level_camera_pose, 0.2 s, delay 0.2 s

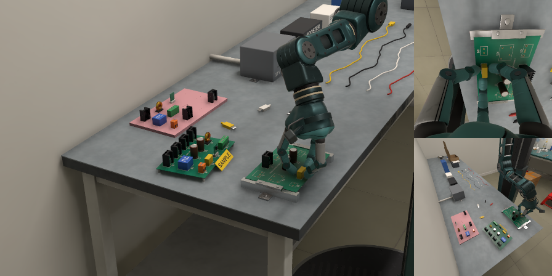R 179 724 1217, -8 100 4, -46 -7 89, 21, tips 0 -16 151, 19 11 153, -17 10 152. Base. Camera 763, -2 47 88, 100 4 0
R545681554492600504454493589021t500500500i500500500m500500500 B500500500

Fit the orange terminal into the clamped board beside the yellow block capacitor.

R545679554492600504454493589026t500495501i500501500m498501501
